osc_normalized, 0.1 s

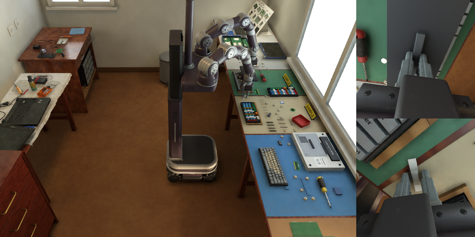R 416 104 17, 0 0 -100, 91 -42 0, 24. L 474 319 114, -1 -1 -100, -100 -3 1, 13. Base. Camera -136 -1784 1435, 0 75 -66, 100 0 0

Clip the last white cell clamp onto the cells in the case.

[-0.004, 0.002, -0.003, -0.003, 0.003, 0.001, 1.00, 0.000, 0.000, 0.000, 0.000, 0.000, 0.000, 1.00, 0.000, 0.000, 0.000]
